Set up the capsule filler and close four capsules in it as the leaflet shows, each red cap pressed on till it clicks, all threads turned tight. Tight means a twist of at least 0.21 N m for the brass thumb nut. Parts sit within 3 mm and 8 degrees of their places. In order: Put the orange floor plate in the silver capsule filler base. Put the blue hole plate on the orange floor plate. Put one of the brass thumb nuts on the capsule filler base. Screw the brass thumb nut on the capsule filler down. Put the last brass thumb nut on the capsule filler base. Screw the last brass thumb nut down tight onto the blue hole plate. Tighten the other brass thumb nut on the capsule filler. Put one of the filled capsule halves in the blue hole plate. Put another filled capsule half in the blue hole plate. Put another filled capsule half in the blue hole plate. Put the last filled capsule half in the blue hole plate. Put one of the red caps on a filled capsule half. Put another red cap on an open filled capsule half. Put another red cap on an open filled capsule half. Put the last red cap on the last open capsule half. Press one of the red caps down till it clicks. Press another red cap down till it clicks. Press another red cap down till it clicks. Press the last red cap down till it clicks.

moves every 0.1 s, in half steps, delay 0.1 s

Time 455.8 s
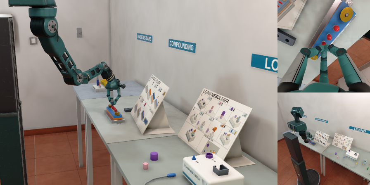C513 R458635760500600500407500464000t500493653i506504654m494504653e408581696

Rt500511494i485491490m514492491
R495500516t500509495i487493492m511494493
R484500546t500504498i494496496m505497497
R481504552t500503498m504497497
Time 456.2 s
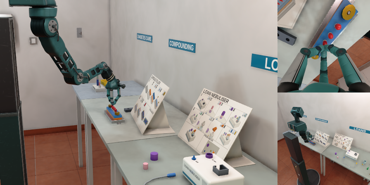C513 R456635764500600500407500464000t500493653i506504654m493504653e408579700

R489510530
R497518507
R500518497500500500500i494497497
R499520494
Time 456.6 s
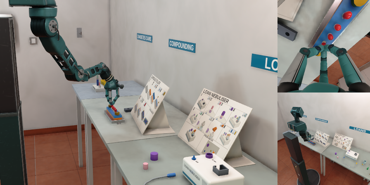C513 R455638768500600500407500464000t500493652i507504653m493504653e408577703

R499526494t500506497i491495495m508495496
R497532495
R497534495
R498534496
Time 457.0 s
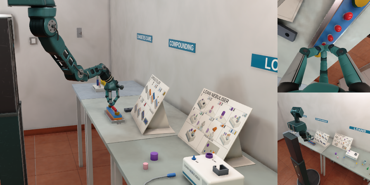C513 R455639768502600501407502463000t500493652i507504653m493504653e408576703

R499532494t500507498i490494495
R498524496
R498510496
R498496499
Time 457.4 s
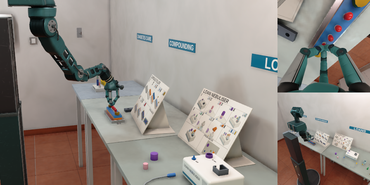C513 R455638768501600501407501464000t500493653i507504654m493504653e408577703

R500484500t500507497m509495495
R500480500
R500486497t500508496i489494494m509495495
R500494497i488493493m511494494
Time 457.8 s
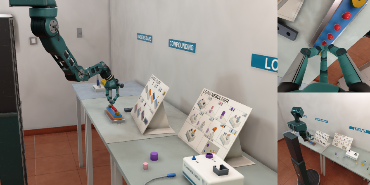C513 R455636768500600500407500464000t500493653i506504654m493504653e408577703

Rt500509495i487492492m512493493
Rt500510494i486492491m513493492
Rt500511494i485491490m514492491
R500498500i484491490
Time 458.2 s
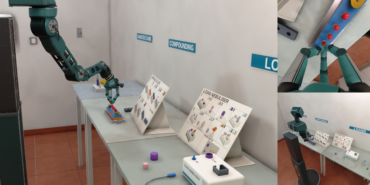C513 R455636768500600500407500464000t500493653i506504654m494504653e408577703

R499480494t500504496i491495493m507496494
R497458487t500485500i510506499m490506499
R495434478t500471500i525514499m475514500
R493420471t500470501i527516500m474515501
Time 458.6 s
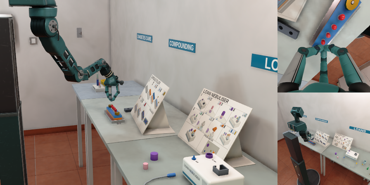C513 R454627766500600500407500464018t500480653i514508652m486508652e408578701

R494428472
R495446481i509505500
R498472490t500499500
R500490497
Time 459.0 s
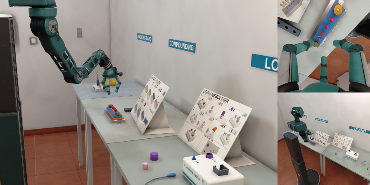C513 R453615761500600500407501464060t500461653i533519652m467519653e407579700

hold
hold
hold
hold
